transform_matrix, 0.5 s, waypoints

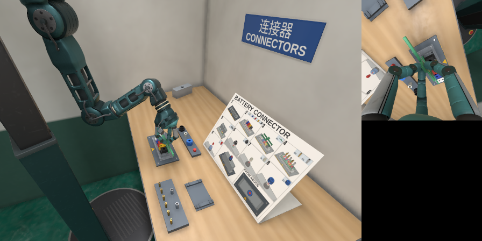R 293 -248 912, 1 2 -100, -12 99 1, 5, tips 0 -9 151, 13 7 154, -8 4 153. Base. Camera -83 -735 1432, 56 60 -56, 72 -69 -2
matrix: -0.993 -0.116 0.014 0.293 -0.116 0.993 0.016 -0.248 -0.015 0.014 -1.000 0.912; gripper: 0.005; thumb: 0.000 -0.009 0.151; index: 0.013 0.007 0.154; middle: -0.008 0.004 0.153
base: 0.000 0.000 0.000

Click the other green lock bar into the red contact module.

matrix: -0.995 -0.103 0.014 0.298 -0.102 0.994 0.031 -0.166 -0.017 0.029 -0.999 0.889; gripper: 0.000; thumb: 0.000 -0.005 0.151; index: 0.001 0.000 0.146; middle: -0.004 0.002 0.150
